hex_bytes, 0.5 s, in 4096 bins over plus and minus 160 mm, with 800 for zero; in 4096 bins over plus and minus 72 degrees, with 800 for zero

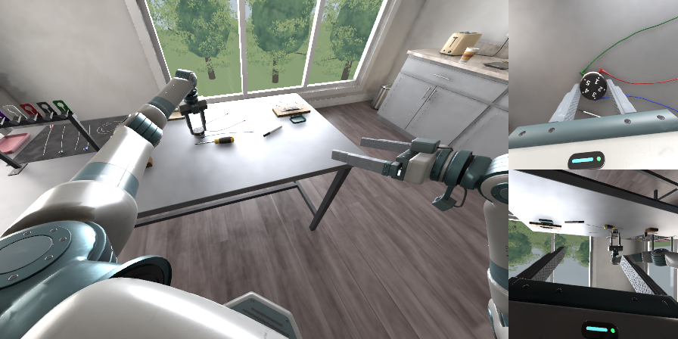R 268 295 363, -55 36 75, -83 -12 -55, 128. L -301 508 783, -6 99 8, 83 1 56, 59. Camera 1396, 0 72 69, 100 0 0

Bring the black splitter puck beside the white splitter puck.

8008008008008008000007FC7F68148008008006BB
